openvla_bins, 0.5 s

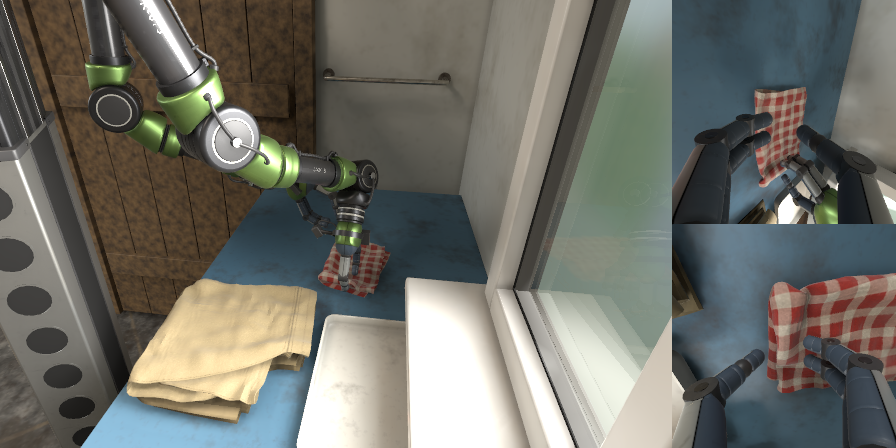R 27 123 947, -1 85 53, 22 -52 83, 42, tips 0 -30 146, 12 29 147, -12 29 147. L -16 -20 1084, 66 72 20, 70 -51 -50, 27, tips 0 23 146, 12 -21 147, -12 -21 147. Base. Camera 597, 2 -88 -48

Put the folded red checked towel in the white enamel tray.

127 135 132 128 128 128 85 128 128 128 128 128 128 128 128 128 128 128 128 128 128 128 55 128 128 128 128 128 128 128 128 128 128 128 128
